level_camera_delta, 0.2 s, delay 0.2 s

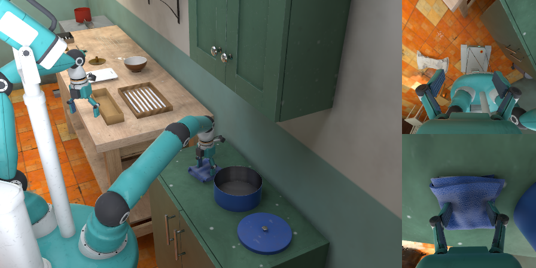R 8 1090 1473, 0 100 0, 68 0 -74, 72. L -472 781 1430, 0 100 0, 95 0 -32, 96. Camera 1111, -1 52 85, 100 1 0

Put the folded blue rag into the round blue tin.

R500502500499500499482 L500500500
